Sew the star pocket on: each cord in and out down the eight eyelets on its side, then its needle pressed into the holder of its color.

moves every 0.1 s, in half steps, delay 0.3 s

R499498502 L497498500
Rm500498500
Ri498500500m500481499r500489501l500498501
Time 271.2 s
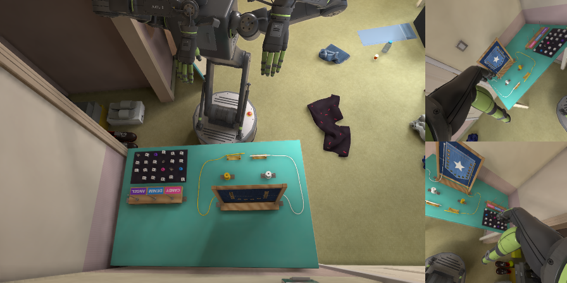C565 R454697422499600500468499405096t515488623i521606624m504606625r487607622l472604602e387634453 L526678407500600501533499594096t515512623i521394624m504394625r487393622l472396602e589670463

Ri496500500m500456485r500458494l502476507
Ri495500500m502444462r502436467l506446496
Rm502458456r503448447l507438468
Ri498500500m502482468r502476456l504462454
Rm501496486l502488462
Rm500499494l500500484
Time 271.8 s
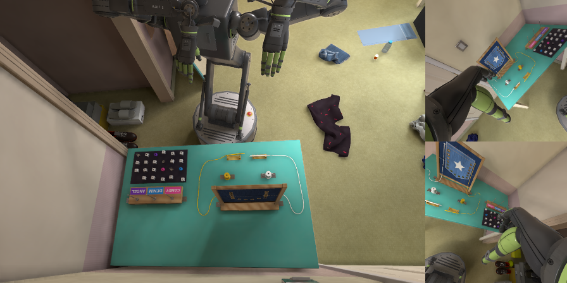C565 R454697422499600500468499405073t515488623i516605624m505548592r489543592l477551598e387634453 L526678407500600501533499594096t515512623i521394624m504394625r487393622l472396602e589670463

Rm500500496r500501495l501500494
Rm500500497r500500498l500500498 Lm500502500
Rr500500498 Li498500500m500519499r500511501l500502501
Rr500500498 Li496500500m500544485r500542494l502524507
Rr500500498 Li495500500m501555462r502564467l506554496
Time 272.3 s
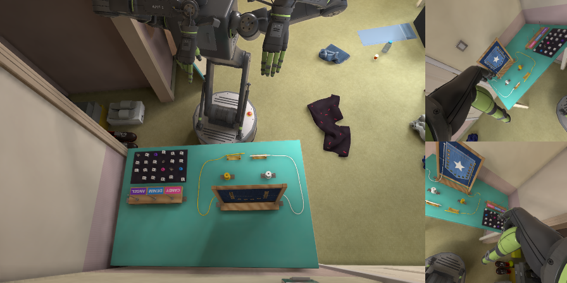C565 R454697422499600500468499405072t515488623i516605624m506544575r490540568l479539560e387634453 L526678407500600501533499594096t515512623i521394624m504394625r487393622l472396602e589670463

Lm502542456r503552448l507562468
Li498500500m502519468r502525456l504538454
Lm501504487l502512462
Lm501501494r500500495l500500484
Rt500501500i500499500 Lt500499500i500501500m500500495r500499495l501500494
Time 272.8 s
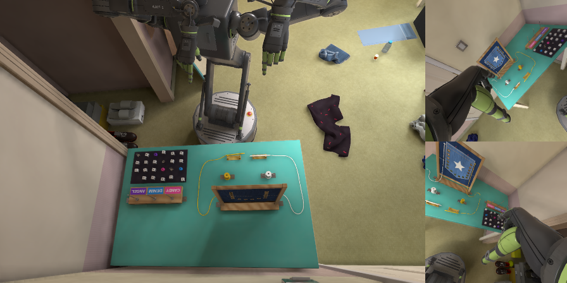C565 R454697422499600500468499405072t515488623i516605624m506544575r490540566l478539560e387634453 L526678407500600501533499594072t515512623i516396624m505455586r490460581l478459587e589670463

R496498499503494500500t500512501i500489501 L493500493499502504500t500489501i500511501
R495496497506482499500i500488501 L486504475502506511500t500486501i500512501m500500498
R496496492511468498500t500513499i499485495 L473510451503510520500t500486499i499515495
R494496488516454499500t500511494i499486488 L463518432505514528500t500489493i500514488
R492496487517440497500t500513486i500486483 L453524422506516533500t500487485i500514483
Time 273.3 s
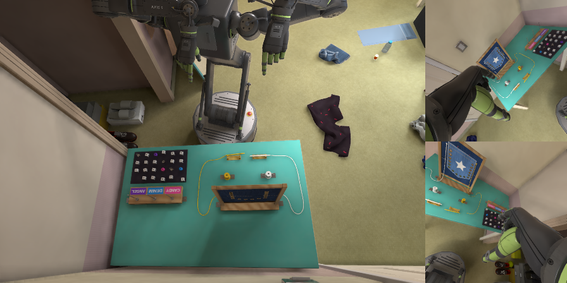C565 R453696422499600502473501404058t515497624i516596625m506544575r490540566l478539560e385636452 L524679405496600501535500594058t515503624i516404625m506456574r490460567l479461559e589672460

R494498488518428496500t501512485i502489488 L444526421506516533500t500489485i501511488e492542433
R493502493513430495500t501511488i502490494 L444524431506512529500t501489489i501510494e488526447
R491506499508440496500t501512494i501490499 L447520447505510523500t501488495i501510499e490488476
R493508503505446496500t501515498i501488500 L449518458504508518500t502485498i502512500e492460494
R495510504503444495500t501511499i500495500 L446516462504508518500t502490499i501505500e486444492
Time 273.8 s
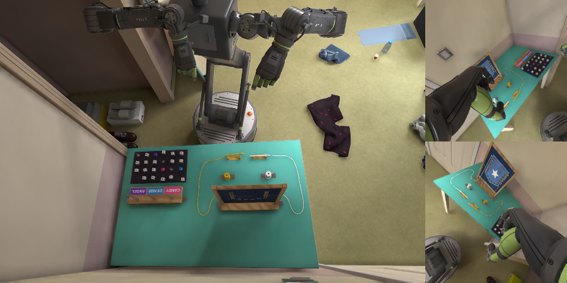C565 R453696419497599516523516404031t516514610i516576608m506544575r490540566l478539560e373647448 L512685387471595509545506589030t516485610i516424608m506456574r490460567l479461559e588681446

R492520504502436494500i501495500 L435522461506510519500t501494500i501505500e478440479
R492530501501430491500i501496500 L423524457506510519500t500498500i500503500
R489544502500424490500t500497500i501498499 L411528459508510520500t499502499i500504498
R489556505498422489500t500502498i501491496m500500498r500501498l501501498 L406528467509510521500t499505500i500502500
R490570510495420489500t500502500i500499500m500500499r500501500l501500500 L401524476512508521500t500499499i500503499
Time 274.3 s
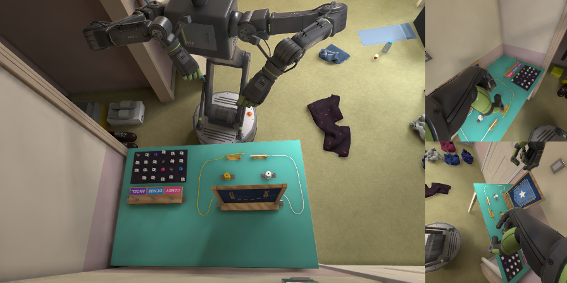C565 R451700420492598517572518433009t517530606i518565608m506544575r490540566l478539560e364662444 L497691376456588518552509585009t518470607i518436608m506456574r490460567l479461559e584670441

R493582517493420490500t501506498i501494498m500500499r500500499l501500499e495590489 L402516486515504523500t501490496i502509496m500500498r500500498l500499498e454496433
R493594524493422490500t500499501i499503502l500500501e500588493 L404502500522496528500t501495500i500499500m500500501r500500499l500500501e466516441
R492600529494426491500t500500501m500500501r500500501e504588498 L429484513530486531500t500501501i499497501m500500501l500500501e486524465
R491602533494432491500r500500501e510582500 L491458526532476528500t500503502r500500501
R492600536496438492500e507572505 L552442534531468522500t500501501
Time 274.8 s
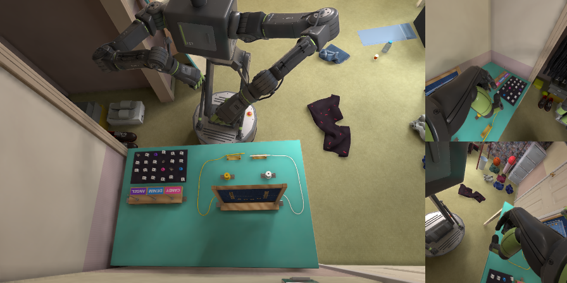C565 R449719421492599508600508499003t518533605i519558606m506544573r490540565l479539559e361686440 L472698368441574531555508583001t518466604i519443605m506457573r490460566l479461558e572661425

R491596543495442494500 L579440541527466517500
R490592545496446495500 L577454540524470515500e556574562
R487586545498450496500 L560474526527476517500
R485576538498456496500 L542494510529484518500
R487556532501466496500 L516508494524492517500
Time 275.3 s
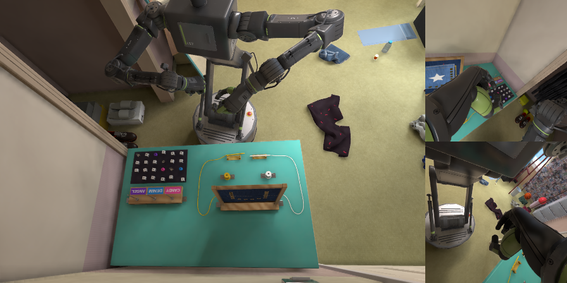C565 R447746430497600501583502556005t517532607i518561608m506544574r490540566l479539560e362708440 L477685375418550529531494595005t518468606i518438607m506457575r490460566l479461560e580669432

R491536523500478497500 L498514489517498514500
R495516514500490500500 L495510494509500509500
hold
R499498504500500500500
R499498502
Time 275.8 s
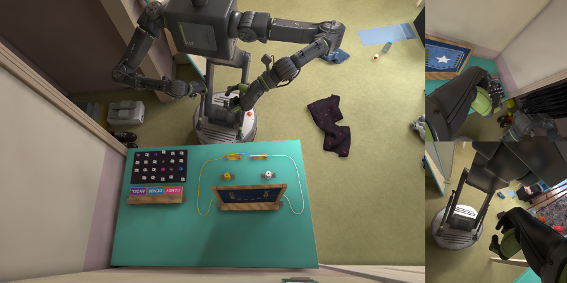C565 R444763438500600500561500579005t517532607i518561608m506544574r490540566l479539560e363719443 L484685374409530529523478595005t518468606i518438607m506457575r490460566l479461560e585685437

hold
hold
hold
R498498503 L498496506
R498496503
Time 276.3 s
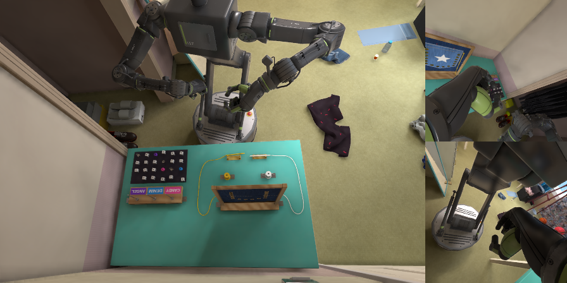C565 R444763438500600500561500579005t517532607i518561608m506544574r490540566l479539560e364719443 L484685375409529529523478595005t518468606i518438607m506457575r490460566l479461560e585686437

L497496505
hold
hold
hold
B502501502
B508504510
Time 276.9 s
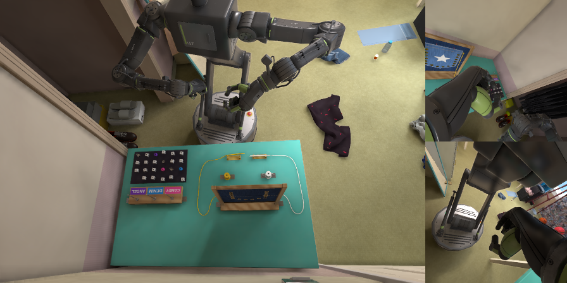C565 R444762438500600500561500579005t517532607i518561608m506544574r490540566l479539560e363719443 L484685375409530529523478595005t518468606i518438607m506457575r490460566l479461560e585686437

B517509520
R501500498 B526515531
B534520540
B541524548
B547527555
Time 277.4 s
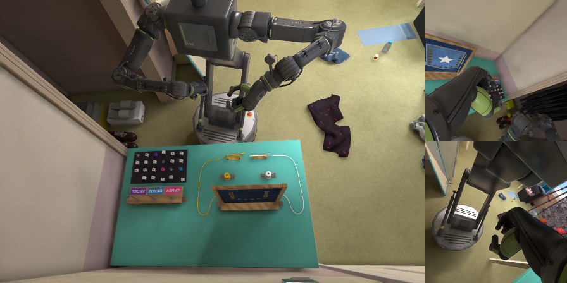C565 R447762433500600500558500582005t517532607i518561608m506544574r490540566l479539560e368719430 L489684372408530525519478596005t518468606i518438607m506457575r490460566l479461560e590686436

B551530561
L500498503 B553532564
B554533566
B555534567
B554533566
